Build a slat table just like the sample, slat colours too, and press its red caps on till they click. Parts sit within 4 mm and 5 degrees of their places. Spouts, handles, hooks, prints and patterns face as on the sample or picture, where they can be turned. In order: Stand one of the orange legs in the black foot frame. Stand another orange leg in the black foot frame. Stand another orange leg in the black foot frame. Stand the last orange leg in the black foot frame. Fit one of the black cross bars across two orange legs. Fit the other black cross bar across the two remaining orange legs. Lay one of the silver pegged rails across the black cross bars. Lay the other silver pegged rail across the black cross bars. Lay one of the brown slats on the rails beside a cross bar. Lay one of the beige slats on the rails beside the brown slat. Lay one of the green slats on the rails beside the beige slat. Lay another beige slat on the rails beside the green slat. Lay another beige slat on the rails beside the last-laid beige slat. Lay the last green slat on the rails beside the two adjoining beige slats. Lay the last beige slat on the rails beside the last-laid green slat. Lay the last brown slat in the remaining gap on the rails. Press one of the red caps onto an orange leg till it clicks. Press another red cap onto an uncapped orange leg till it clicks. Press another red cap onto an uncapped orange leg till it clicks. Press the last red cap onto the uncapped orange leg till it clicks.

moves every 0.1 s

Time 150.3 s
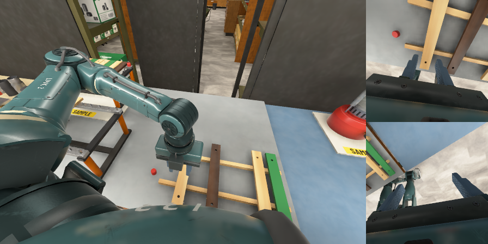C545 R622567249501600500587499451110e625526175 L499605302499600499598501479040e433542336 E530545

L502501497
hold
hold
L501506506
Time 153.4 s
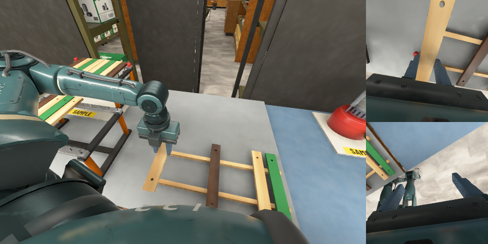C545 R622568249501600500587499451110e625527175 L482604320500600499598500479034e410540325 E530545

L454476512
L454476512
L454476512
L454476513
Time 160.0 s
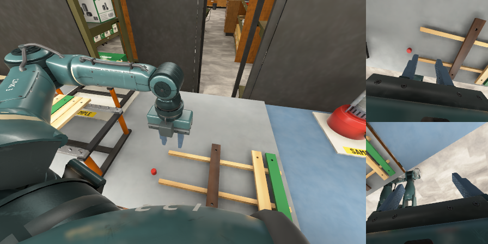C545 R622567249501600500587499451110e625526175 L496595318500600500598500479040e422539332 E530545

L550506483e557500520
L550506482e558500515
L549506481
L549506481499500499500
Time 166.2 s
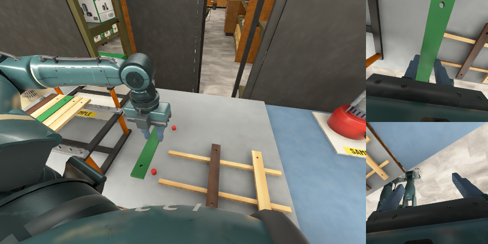C545 R622568249501600500587499451110e625526175 L476591323502600499598498479034e403538319 E530545

L448488513
L447488513
L448488513
L448488513
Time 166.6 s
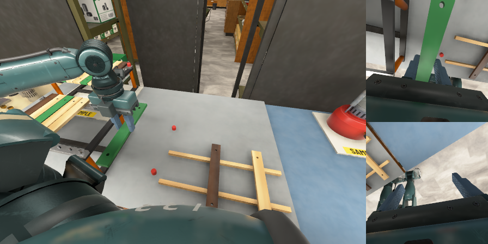C545 R622568249501600500587499451110e625526175 L454586328502600499598498479034e387539299 E530545

L447490513e482509458
L447493513500500501500
L447497513
L447500513
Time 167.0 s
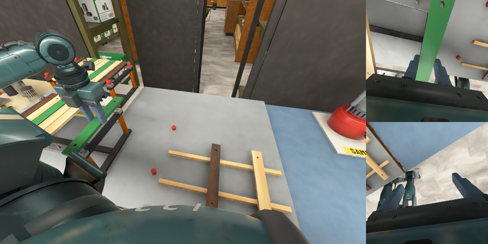C545 R622567249501600500587499451110e625526175 L434583333502600499598498479034e380542282 E530545

L447500513e495505476
L448500513e497505482
L454502511500500501500e498502487
L461503509e498502489
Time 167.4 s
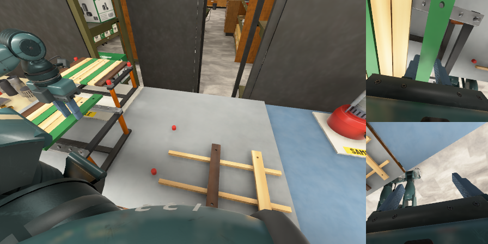C545 R622567249501600500587499451110e625526175 L410584339502600499598498479034e378544273 E530545

L475507506
L488511504
L496509502
hold
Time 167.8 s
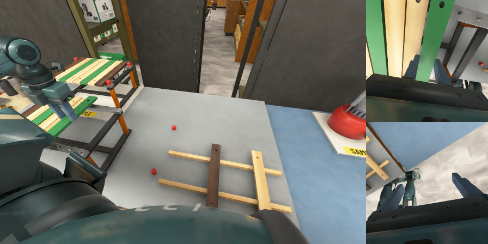C545 R622567249501600500587499451110e625526175 L405587340501600499598499479034e378544271 E530545

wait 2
L501500500
L501501500
L500503500
L500504500
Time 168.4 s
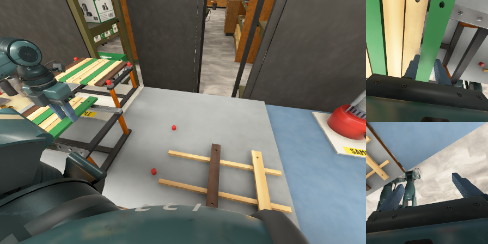C545 R622567249501600500587499451110e625526175 L405588340501600500598499479034e378544271 E530545

L500505500
L500505499
L500505499
L500504500
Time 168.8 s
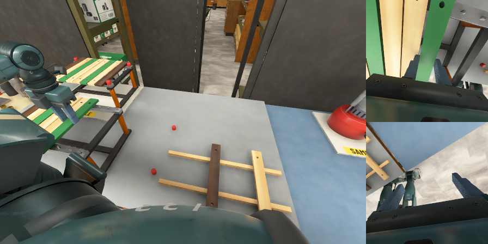C545 R622567249501600500587499451110e625526175 L405590340501600500598499479034e377544270 E530545

hold
L500500500
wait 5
L500500500500500500510
L500500500500500500506
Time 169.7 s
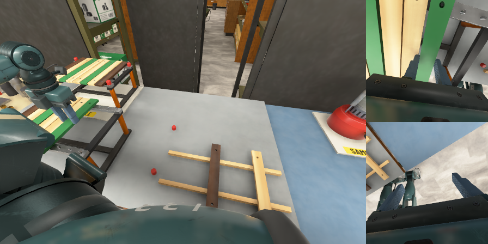C545 R622567249501600500587499451110e625526175 L405590340501600500598499479038e377544270 E530545

hold
hold
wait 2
L500491500
L503482500
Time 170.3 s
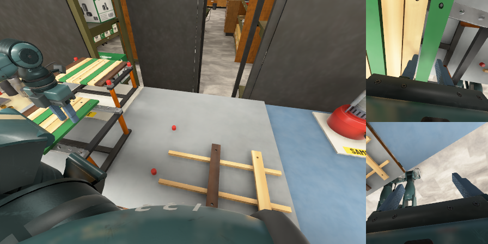C545 R622567249501600500587499451110e625526175 L405588340501600500598499479040e378544270 E530545

L517483498
L533491495
L545499493
L550505492e504498520
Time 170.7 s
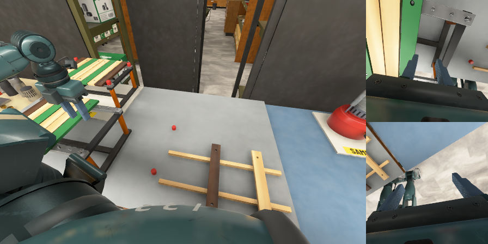C545 R622567249501600500587499451110e625526175 L420585338501600499598499479040e378543275 E530545

L552507490e505499523
L552507490e507498527
L551507489
L551507489
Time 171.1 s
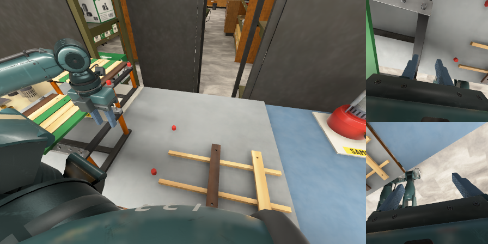C545 R622568249501600500587499451110e625526175 L442588333500600499598499479040e381542287 E530545

L551507488
L551507488501500499500
L552507487
L551507486
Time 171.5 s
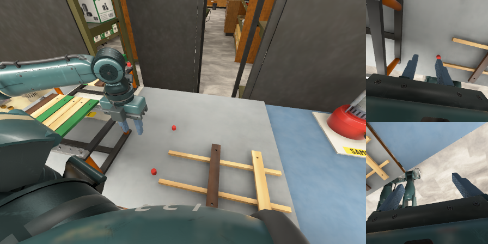C545 R622567249501600500587499451110e625526175 L464591328500600500598500479040e390539305 E530545

L551507485
L551507485e542495542
L550507485
L550506484
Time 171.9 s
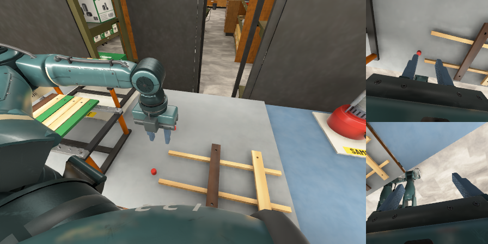C545 R622567249501600500587499451110e625526175 L486594321500600500598500479040e408537324 E530545

L550507482
L550507482
L550507482e557500522
L550507481e560501516
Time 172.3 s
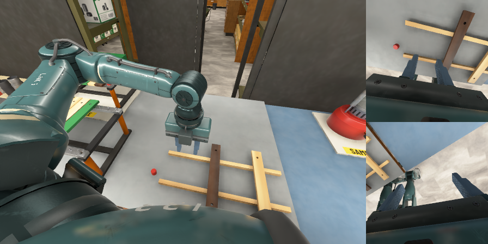C545 R622568249501600500587499451110e625527175 L508598313500600500598500479040e433538336 E530545

L549507480e559502511
L548507480e556504506
L549507479499500499500e557504501
L548507478
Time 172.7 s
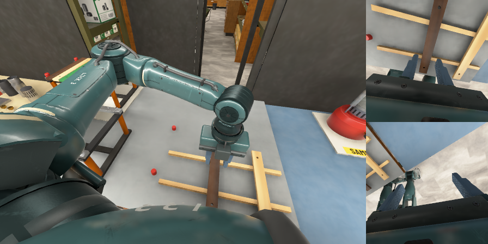C545 R622568249501600500587499451110e625526175 L529601304499600499598500479040e459539339 E530545

L547507478
L547507478
L547507477
L546506477
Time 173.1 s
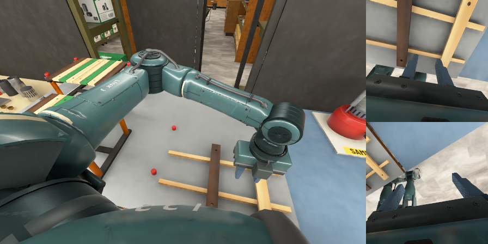C545 R622568249501600500587499451110e625526175 L549604295499600499598500479040e481542334 E530545

L541505479500500500500e541501481
L534505483
L525504487
L517503491
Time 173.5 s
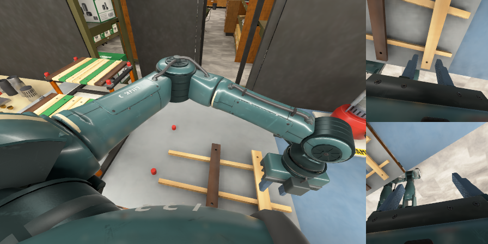C545 R622567249501600500587499451110e625526175 L562605288499600499598501479040e497543326 E530545

L509501496
L503500499
hold
hold
L501506506
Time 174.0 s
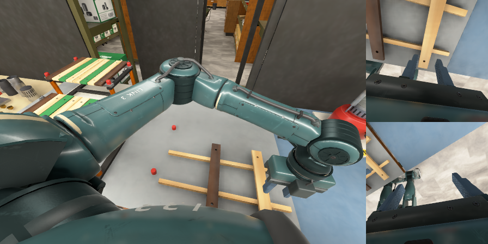C545 R622567249501600500587499451110e625526175 L564605287499600499598500479040e499543325 E530545

L503512512
L504519518
L504522521
L505523522
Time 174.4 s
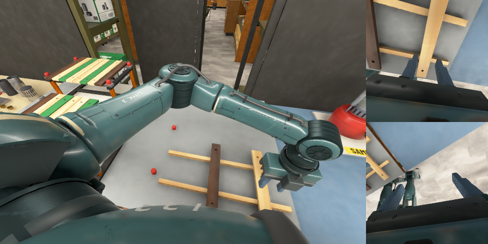C545 R622567249501600500587499451110e625526175 L565612294499600499598500479040e497547326 E530545

L504522520
L503519514
L502517508
L501514503
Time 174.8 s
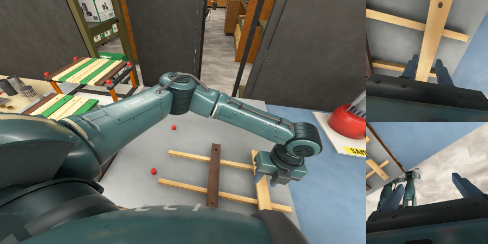C545 R622567249501600500587499451110e625526175 L567621300500600499598500479040e497552325 E530545

L500511501
L500506500
hold
hold
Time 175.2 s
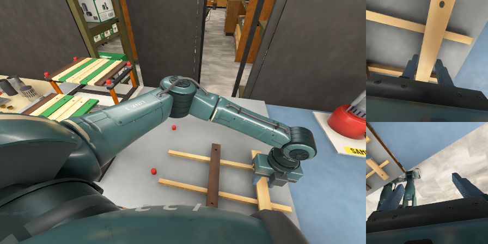C545 R622567249501600500587499451110e625526175 L567624300500600499598500479040e497554325 E530545

hold
L500500500500500500460
hold
hold
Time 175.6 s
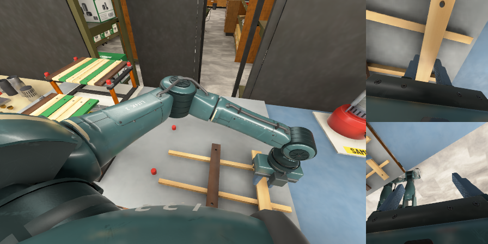C545 R622567249501600500587499451110e625526175 L567624300500600499598500479034e497554325 E530545

hold
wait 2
L500490500e501491501
L498479501
L486474504
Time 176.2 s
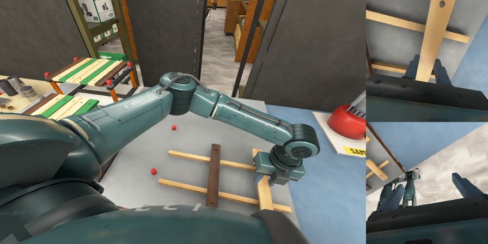C545 R622567249501600500587499451110e625526175 L567620301500600499598500479034e497551326 E530545

L470475507
L458479511
L452484512500500500500e456486521
L449487513
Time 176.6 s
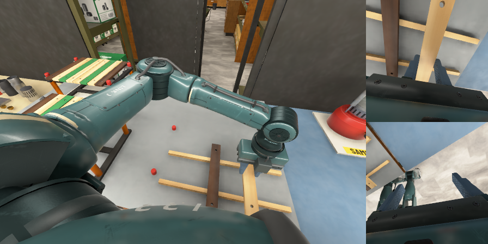C545 R622567249501600500587499451110e625526175 L550611305500600499598499479034e481545334 E530545

L448487513
L447486513
L447486513
L448487513
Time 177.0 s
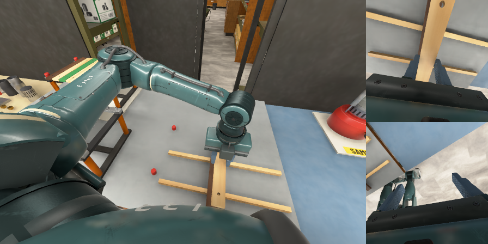C545 R622567249501600500587499451110e625526175 L528605310501600499598499479034e458541339 E530545

Re500500499 L447487513e442490498
L447487514e440489493
L448487513
L448487513
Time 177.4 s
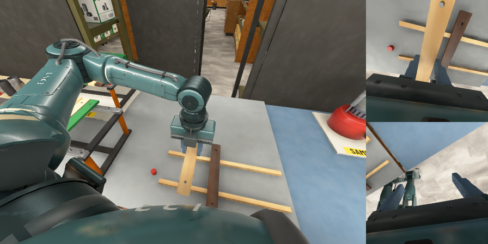C545 R622568249501600500587500451110e625526175 L505600316501600499598499479034e433538336 E530545

L447487513
L448487513
L448487514
L447487514
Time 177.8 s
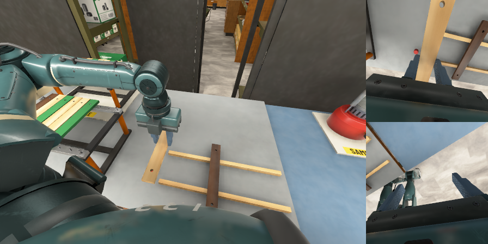C545 R622568249501600500587500451110e625526175 L483594321501600499598499479034e407537323 E530545

L447486513
L447486513
L448487513
L448487513
